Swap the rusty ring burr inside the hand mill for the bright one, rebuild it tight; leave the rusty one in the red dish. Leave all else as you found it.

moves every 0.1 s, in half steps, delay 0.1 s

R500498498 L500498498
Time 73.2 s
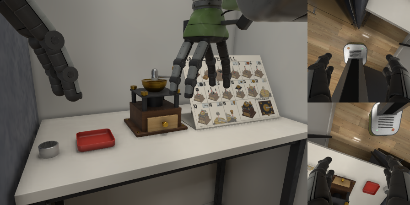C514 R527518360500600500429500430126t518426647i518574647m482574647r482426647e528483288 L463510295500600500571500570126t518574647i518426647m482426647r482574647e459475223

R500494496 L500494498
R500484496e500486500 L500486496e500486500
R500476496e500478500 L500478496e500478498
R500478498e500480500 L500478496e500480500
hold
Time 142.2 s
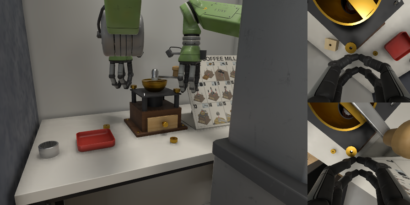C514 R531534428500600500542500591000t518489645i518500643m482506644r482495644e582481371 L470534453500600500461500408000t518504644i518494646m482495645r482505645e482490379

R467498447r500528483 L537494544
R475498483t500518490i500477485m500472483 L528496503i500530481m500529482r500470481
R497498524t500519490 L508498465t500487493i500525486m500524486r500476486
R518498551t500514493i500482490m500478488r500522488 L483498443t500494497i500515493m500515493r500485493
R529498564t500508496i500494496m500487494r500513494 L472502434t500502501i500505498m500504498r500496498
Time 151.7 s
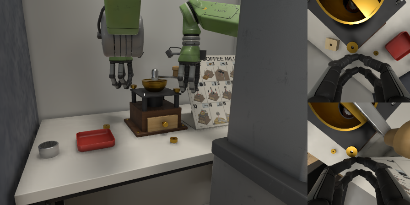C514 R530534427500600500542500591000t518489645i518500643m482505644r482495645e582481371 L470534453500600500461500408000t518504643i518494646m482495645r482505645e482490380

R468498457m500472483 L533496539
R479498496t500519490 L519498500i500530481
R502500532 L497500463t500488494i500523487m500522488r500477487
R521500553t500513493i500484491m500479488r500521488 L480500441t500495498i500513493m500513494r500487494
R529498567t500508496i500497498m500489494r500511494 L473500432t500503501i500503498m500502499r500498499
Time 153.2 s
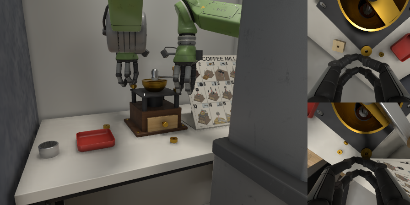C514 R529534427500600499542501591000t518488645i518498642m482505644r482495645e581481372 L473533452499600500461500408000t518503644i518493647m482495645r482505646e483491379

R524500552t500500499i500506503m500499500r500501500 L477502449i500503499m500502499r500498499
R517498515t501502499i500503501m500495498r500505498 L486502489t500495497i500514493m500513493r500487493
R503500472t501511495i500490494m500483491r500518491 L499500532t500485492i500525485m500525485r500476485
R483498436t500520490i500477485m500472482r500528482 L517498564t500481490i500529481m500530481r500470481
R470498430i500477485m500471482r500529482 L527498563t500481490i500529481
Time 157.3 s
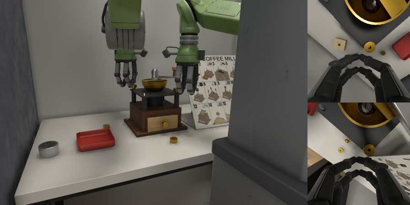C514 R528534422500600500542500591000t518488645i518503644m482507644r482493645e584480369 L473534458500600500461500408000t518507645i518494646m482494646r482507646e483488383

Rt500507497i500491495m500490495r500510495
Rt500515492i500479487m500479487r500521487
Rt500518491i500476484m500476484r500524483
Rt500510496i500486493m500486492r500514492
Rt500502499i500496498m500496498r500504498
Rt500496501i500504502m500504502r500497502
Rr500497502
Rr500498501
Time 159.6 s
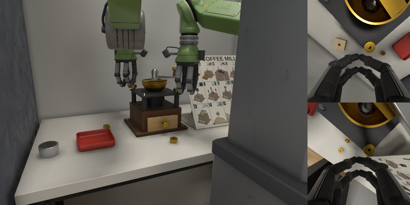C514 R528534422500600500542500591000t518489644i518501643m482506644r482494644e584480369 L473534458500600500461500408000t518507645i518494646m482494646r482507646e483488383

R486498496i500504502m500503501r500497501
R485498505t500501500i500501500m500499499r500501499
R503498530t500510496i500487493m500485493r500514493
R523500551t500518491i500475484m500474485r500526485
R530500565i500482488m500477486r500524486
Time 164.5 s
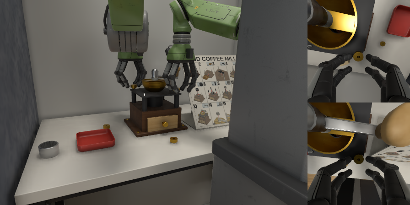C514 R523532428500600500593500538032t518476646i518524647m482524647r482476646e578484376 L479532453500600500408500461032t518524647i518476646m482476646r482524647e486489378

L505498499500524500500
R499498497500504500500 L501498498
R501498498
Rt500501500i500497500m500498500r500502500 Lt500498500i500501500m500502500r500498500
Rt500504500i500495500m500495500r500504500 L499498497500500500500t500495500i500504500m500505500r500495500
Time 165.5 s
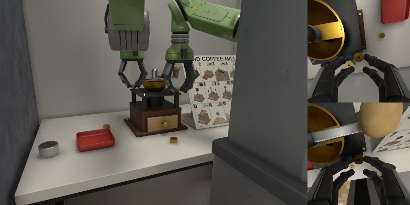C514 R522532427500600500598500521022t518481646i518519647m482517646r482482646e577485376 L480532453500600500402500479022t518519647i518480646m482483646r482518646e486488378

Rt500509496i500484493m500486494r500513494 Lt500489496i500515495m500514495r500486495
R501500498500496500500t500511496i500482493m500485494r500515494 L499498497500496500500t500488495i500517494m500514494r500485494
R504498500500466500500t500512496i500481493m500489496r500511496 L494498494500462500500t500487496i500518494m500511496r500489496
R511498502500432500500 L489498491500422500500
R511498505502412501500 L487498490502398501500
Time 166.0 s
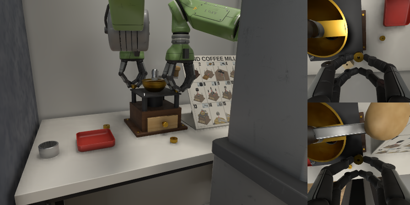C514 R523532428500600500590500543018t518482646i518517646m482506642r482493642e578483375 L479533453500600500411500454019t518516646i518482646m482494642r482506642e486489378

R510500506502408501500 L487498487500392500500t500488495i500516494m500505498r500495498
R509498508500408500500 L491498485500392500500t500492497i500512496m500501500r500499500
R508498510500412500500 L493500484500392500500t500494497i500509497m500498501r500502501
R505496508500440500500 L496500484500392500500t500495498i500507498m500496502r500504502
R502492501500474500500 L497500482500390500500t500496499i500505499m500495502r500505502
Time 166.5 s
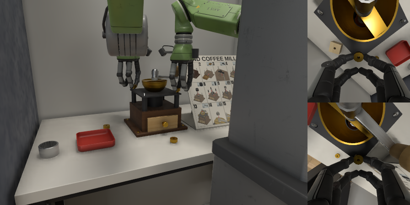C514 R525532430500600500538500593018t518482646i518517646m482506642r482493642e578480375 L476533449500600500487500401020t518517646i518481646m482492643r482508644e485492376

L502500482500392500500t500495498i500507498m500497501r500502501
L503498483500398500500t500493498i500508498m500501500r500499500
L503496488500430500500i500509498m500502499r500498499
L501492494t500492497i500510497m500504498r500497498
Lt500493497i500508497m500501499r500499499
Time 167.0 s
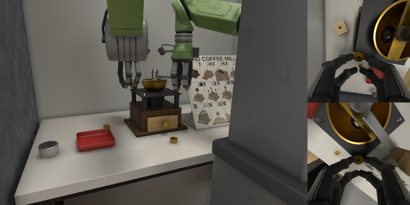C514 R525532430500600500536500593018t518482646i518517646m482506642r482493642e578479375 L477532446500600500553500415020t518517647i518482647m482491644r482509644e485494374

L501496498500500500500t500495498i500506498m500498501r500502501
Lm500497501
Lt500493498i500510497m500501500r500499500
Ri500483493r500505498 Lt500492497i500511496m500503499r500497499
Lt500491497i500512496m500504499r500496498
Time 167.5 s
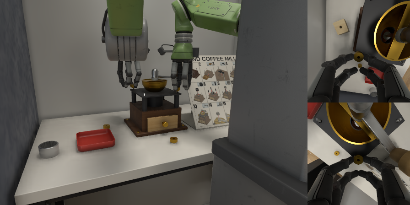C514 R525532430500600500536500593018t518482646i518517646m482506642r482493642e578479375 L477532446500600500554500416020t518517646i518481646m482492644r482509644e485494374

Lt500492498i500511497m500501500r500499500
Lt500494499i500508498m500498501r500502501
R501498498 Lt500496499i500506499m500496502r500504502
R499490497500502500500 L499490497i500505499m500495502r500505502
R500482493500508500500 L497480498t500497498m500496501
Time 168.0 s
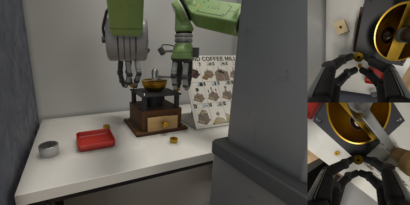C514 R525531430500600500536500593018t518482646i518517646m482506642r482493642e578479375 L477531446500600500553500415020t518517647i518481647m482489645r482511645e485494374

R501484472500520500500 L478480494t500497499i500504499m500497501r500503501
R501494449501532498500 L457492490m500498500
R496520422500546500500 L440528494t500497499m500498500r500502500e477498495
R489544407500560500500 L433564501e477502495
R480570403500572500500 L435594507
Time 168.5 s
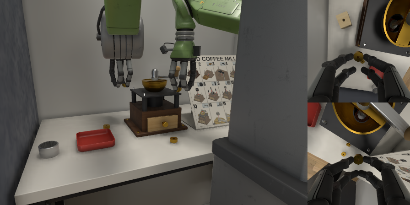C514 R524533416500600500565500576018t518482646i518517646m482506642r482493642e585482370 L466535446500600499553499415021t518517647i518481647m482486645r482514646e481493374

R471584405500580500500 L440608510i500505498
R466590406499584502500 L449608511t500494498i500509497m500504499r500496499
R464590410499584502500i500484494m500495498 L456600506t500492498i500511496m500507498r500493498
R469580413499576502500 L470582503t500491497i500512495m500508497r500492497
R475568419499566502500 L484564500t500493498i500510497m500503499r500497499
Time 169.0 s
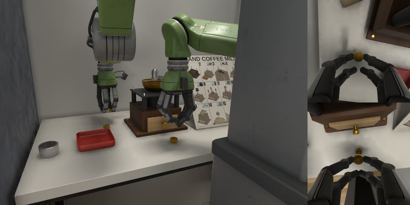C514 R516555393501600501599499516018t518482646i518517646m482506642r482493642e589494370 L453561448500600499553499416019t518517647i518481647m482491644r482509644e476494375

R483558440498550503500 L494542499t500495498i500508497m500499500r500501500
R489552465498536503500 L500526496t500496498i500506498m500496501r500504501
R495538485499522502500 L501512498t500496499i500505499m500495502r500504502
R498522496 L503508499t500497499i500504499r500504502
R499512497499504502500 Lt500496499i500505499r500502501
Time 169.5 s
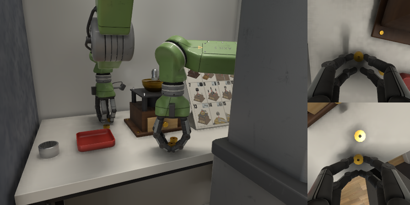C514 R513567385501600500599499487018t518482646i518517646m482506642r482493642e589498372 L452568448500600500553500415020t518517647i518481647m482488645r482512645e476495375

R501506498 L501500498i500504499
R500504500 Lt500497499m500499500r500502500
Lm500498500
Li500503499
R501500498
Rt500509497i499487496m500497499r500503499 Li500504499m500501500r500499500
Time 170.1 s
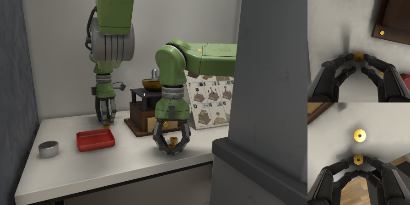C514 R513568385500600500599500487018t518483646i518517646m482506642r482493642e589498372 L452568448500600500553500415020t518517647i518481647m482486645r482514646e476495375

Rt500504499i500495499m500499500r500501500 Lt500499500i500502500m500501500
Rt500499500i500501500m500501500r500499500 Lt500501500i500499500m500499500r500501500
Rt500499500 Lt500502500r500502500
Rt500498500i500501500m500502500r500498500 Lt500502500i500498500m500497500r500503500
Rt500498500i500502500m500502500r500498500 Lt500503500i500498500m500497500r500503500
Rt500495500i500505500m500507501r500493501 Lt500505500i500495500m500494500r500506500
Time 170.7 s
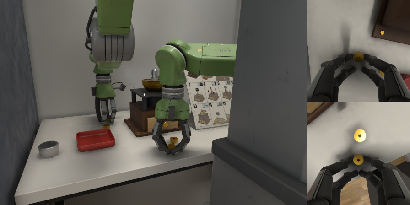C514 R513568385500600500599500487024t518480646i518519647m482508643r482491643e589498372 L452568448500600500553500415025t518520647i518479647m482484645r482516646e476495375

Rt500495500i500505499m500512502r500489502 Lt500505500i500494500m500493501r500507501
Rt500497500i500504500m500513503r500489503 Li500496500m500494501r500506501
Rm500510502r500491502 Li500500499m500496501r500504501
R501498498m500506502r500494502
R501494498 L501494498i500501500
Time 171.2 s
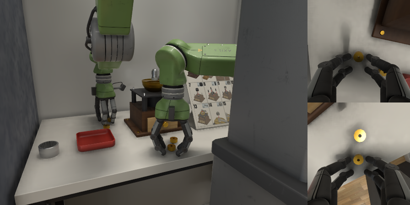C514 R513568385500600500599500487033t518475646i518524647m482522646r482478646e589498372 L452568448500600500553500415034t518525647i518475646m482476646r482524647e476495375

R501486498m500502501 L501486498r500501500
R501476498m500501500 L501474498
R501468498 L501468498
R501476498 L501476498
R501490498
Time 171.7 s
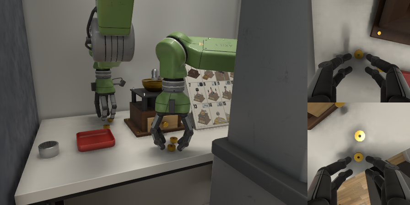C514 R513562384500600500599500487033t518475646i518524647m482524647r482476646e589497372 L452563448500600500553500415034t518525647i518475647m482476646r482524647e476495375

L501498498
hold
hold
hold
R501488498500502500500t500495500i500505500m500506500r500494500 L501488498
R500476500502504501500t500489500i500511500m500511500r500488500 L503476499
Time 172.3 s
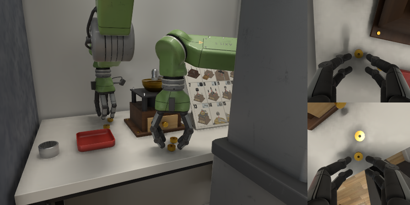C514 R513562385500600500599500487033t518475646i518525647m482524647r482476646e589497372 L452562448500600500553500415034t518525647i518475647m482476646r482524647e476495375

R495460509502512501500t500485500i500516500m500516500r500484500 L501466505
R490446520500518500500t500483500i500518500m500517500r500482500 L501464510
R480426537500528500500t500483500i500518500m500518500r500482500e465478504 L501462517e498490511
R472412549501534498500t501483500i500518500m500518500r500482500 L501462517
R467400557501540498500t501486500i500515500m500515500r500485500 L502468515
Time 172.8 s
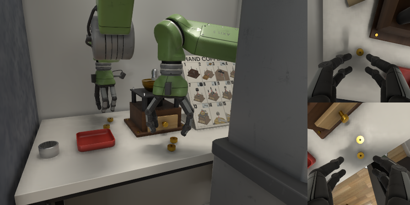C514 R510548390499600500596501471081t518451647i518548647m482548647r482452647e584493372 L452554451500600501553501415034t518525647i518475647m482476646r482524647e476493377

R464394562498544499500 L501480510
R463392569500548500500
R462400573501548498500e428444533 L501494498e499498502
R461416586501548498500e429432539 Le499500502
R463434602501548498500e431440547 L501498498
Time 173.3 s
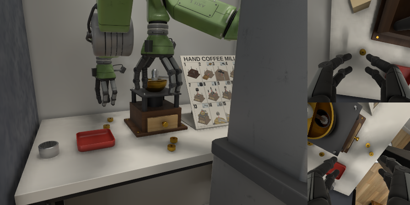C514 R501523408500600500577500436104t519440647i518560647m482559647r482440647e567480379 L452550453500600500553500415034t518525647i518475647m482476646r482524647e476492379

R475450614502546501500e439456554 Le499498502
R492460617502544501500e455462554 Le499502502
R515478605502538501500e476474546
R530496584503532499500
R529524548503522499500
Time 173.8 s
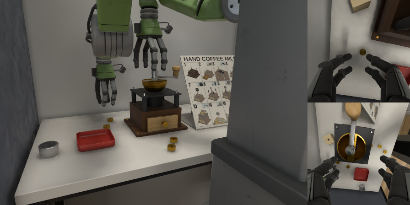C514 R498513436500600499547499412104t519440647i518560647m482559647r482440647e557472391 L452550453500600500553500415034t518525647i518475647m482476646r482524647e476492379

R516542517502514501500
R504540500502508501500
R499526497
hold
hold
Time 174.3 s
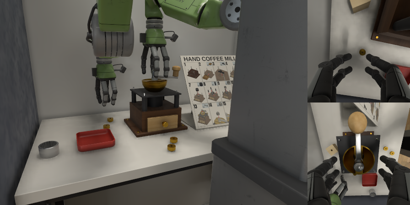C514 R501521440500600500538500408104t519440647i518560647m482559647r482440647e558477392 L452550453500600500553500415034t518525647i518475647m482476646r482524647e476492379

R501500498
hold
hold
hold
hold
Lm500499500
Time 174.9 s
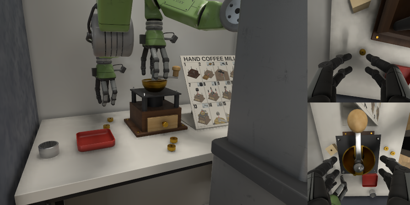C514 R501521440500600500538500408104t519440647i518560647m482559647r482440647e558477392 L452550453500600500553500415034t518525647i518475647m482476646r482524647e476492379

Lt500507502i500493502m500492502r500507502
Lt500523504i500477504m500476504r500523504
Lt500538502i500462502m500461502r500539502
Lt500536498i500460498m500460498r500540498
Lt500526496i500472496m500473496r500528496
Lt500513496
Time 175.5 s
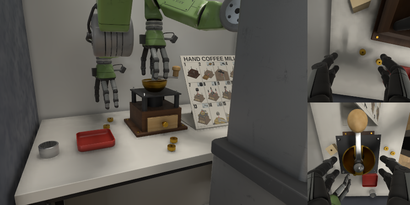C514 R501521440500600500538500408104t519440647i518560647m482559647r482440647e558477392 L452550453500600500553500415122t518569648i518431648m482431648r482569648e476492379

L501498498r500505498
Li500499499m500498499
hold
Lt500494501i500503500m500502500r500497500
R503510499 Lt500488501i500508500m500508500r500492500
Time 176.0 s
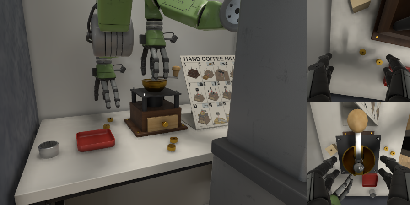C514 R501521440500600500538500408104t519440647i518560647m482559647r482440647e558477392 L452550453500600500553500415126t518573647i518427647m482427647r482573647e476492379

R504520498 Lt500488500i500512500m500512500r500488500
R504526498 Lt500491499i500511499m500511499r500489499
R504524498 Lt500494499i500510499m500511499r500489499
R503518499 Lt500495500i500511500m500511500r500489500
R503512499 Lt500495500i500512500m500513500r500487500
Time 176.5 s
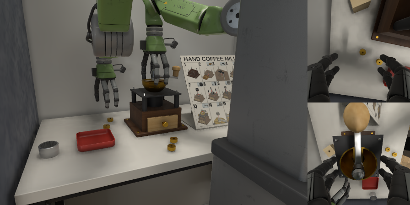C514 R501527440500600500538500408104t519440647i518560647m482559647r482440647e559480391 L452550453500600500553500415096t518557646i518445646m482445646r482555646e476492379

Lt500494500i500512499m500513498r500487498
Lt500493500i500512494m500512493r500488493
R502500497500498500500 Lt500492500i500513488m500513487r500487487
Lt500491499i500512486m500512487r500488487
Lt500491494i500504493m500504493r500496493
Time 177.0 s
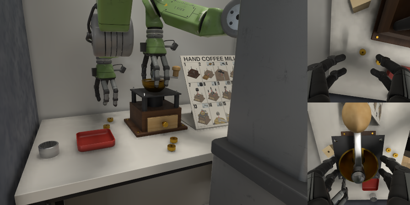C514 R501528440500600500539500408104t519440647i518560647m482559647r482440647e559481391 L452550453500600500553500415064t518546646i518466635m482467634r482533634e476492379

Lt500491490i500503495m500503496r500497496
Lt500490487i500502497
Lt500491494i500502499
Lt500497501i500506498m500507498r500493498
Lt500501500i500501500m500501500r500499500
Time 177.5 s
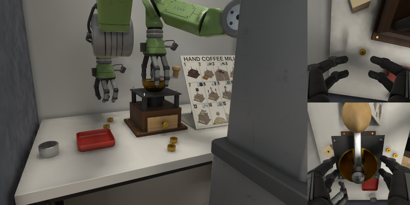C514 R501528440500600500539500408104t519440647i518560647m482559647r482440647e559481391 L452550453500600500553500415045t518532635i518471631m482471630r482529630e476492379

Lt500499495m500499500r500501500
Rt500505500i500498500m500497500r500503500 Lt500499497i500501500m500499500r500501500
Rt500511500i500492500m500492500r500509500 Lt500497499i500506498m500505498r500495498
Rt500512500i500490500m500489500r500511500 Lt500498498i500499500m500499500r500501500
Ri500490500m500489500r500511500 Lt500499498
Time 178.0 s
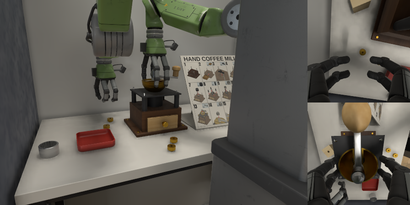C514 R501528440500600500539500408088t519449647i518553647m482553647r482448647e559481391 L452550453500600500553500415040t518530632i518474629m482474629r482526629e476492379

R501498498t500497501i500490500m500490500r500509500
Rt500499501r500508500 Lr500502501
Rt500511500i500482499m500480499r500521499
Rt500522498i500468495m500467495r500535495
Ri500468495m500467494r500536494
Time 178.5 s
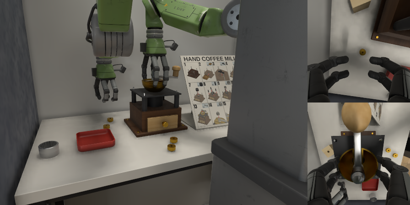C514 R501528440500600500539500408079t519451647i518546647m482546647r482452647e559481391 L452550453500600500553500415043t518530630i518471630m482470630r482530631e476492379

R502494501i500468495
R503488499m500467494
R501482498
R501474498
R501468498
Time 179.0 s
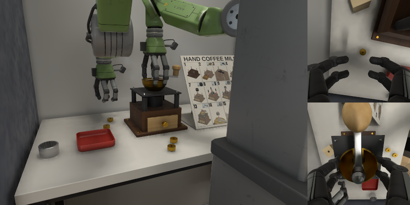C514 R501526440500600500539500408079t519452647i518546647m482546647r482452647e559480391 L452550453500600500553500415043t518530630i518471630m482470630r482530631e476492379

R503462499
R501460498
R504464498500504500500
R507472497500506500500
R511478497500520500500
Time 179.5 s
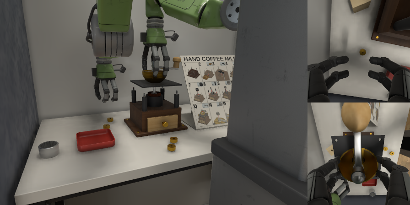C514 R502518440500600500537500407079t519452647i518546647m482546647r482452647e559476392 L452550453500600500553500415043t518530630i518471630m482470630r482530631e476492379

R513484494500552500500
R517490487500580500500e508506495
R519492481500594500500e511502490
R515492479500586500500e512498488
R511494481500556500500e510494492
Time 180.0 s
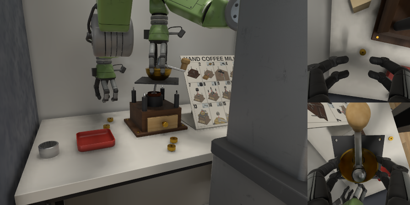C514 R505516437499600500474500403079t519452647i518546647m482546647r482452647e562477389 L452550453500600500553500415043t518530630i518471630m482470630r482530631e476492379

R510494487499526497500e506490494 Le498496503
R507486493e504486498 Le498500503
R505476496e499484502
R504464498500498500500e498478503 Le499500502
R503460499e498474503 Le499500502
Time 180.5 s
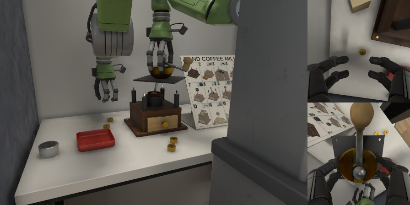C514 R507513436500600500463500407079t519452647i518546647m482546647r482452647e563474388 L452550453500600500553500415043t518530630i518471630m482470630r482530631e476492379

R501474498e497484505
Re497492505
hold
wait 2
R502494497
R502492497 L502496497
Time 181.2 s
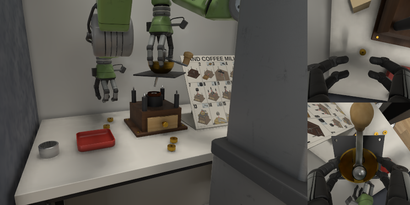C514 R507510436500600500464500407079t519452647i518546647m482546647r482452647e563472388 L452550453500600500553500415043t518530630i518471630m482470630r482530631e476492379

R503484495500504500500 L508490495
R508480491500506500500 L517484492500502500500
R517482475500510500500 L529472487500504500500
R531490458500516500500 L540460480500506500500
R544496443500522500500 L555444475500506500500
